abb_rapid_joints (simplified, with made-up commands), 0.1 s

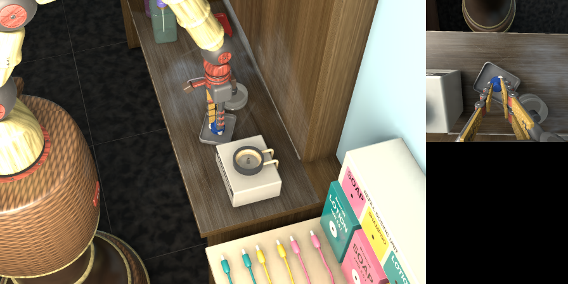R joints -29 27 41 88 0 24 7, 500 263 47, 1 0 -100, -37 93 0, 18. Torso joints 259. Base. Camera 529 -765 1319, -3 60 -80, 100 3 -1
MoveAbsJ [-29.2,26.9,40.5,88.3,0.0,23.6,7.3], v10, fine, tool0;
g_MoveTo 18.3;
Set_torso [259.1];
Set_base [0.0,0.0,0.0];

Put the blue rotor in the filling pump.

MoveAbsJ [-29.2,26.2,40.3,88.7,-0.1,24.2,7.6], v30, fine, tool0;
g_MoveTo 0.0;
Set_base [-0.1,0.0,0.0];
